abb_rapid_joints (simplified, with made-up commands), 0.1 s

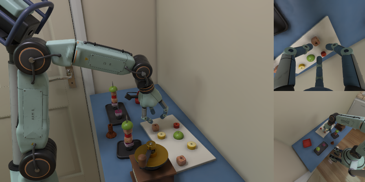R joints 14 -8 107 13 54 -34, 439 -64 85, 28 7 -96, 93 24 29, 41, tips 0 -29 147, 24 15 146, -24 14 147. Torso joints 84. Base. Camera -15 -738 605, 43 79 -44, 86 -51 -5
MoveAbsJ [14.2,-7.9,106.6,13.5,54.4,-34.2], v10, fine, tool0;
g_MoveTo 41.3;
Set_thumb [0.0,-29.2,146.5];
Set_index [24.5,14.6,146.5];
Set_middle [-24.5,14.2,146.7];
Set_torso [84.2];
Set_base [0.0,0.0,0.0];

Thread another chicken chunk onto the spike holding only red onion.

MoveAbsJ [13.6,-7.1,111.2,13.8,48.3,-33.5], v200, fine, tool0;
g_MoveTo 41.4;
Set_thumb [0.0,-28.5,146.8];
Set_index [24.7,14.5,146.4];
Set_middle [-24.4,14.0,146.8];
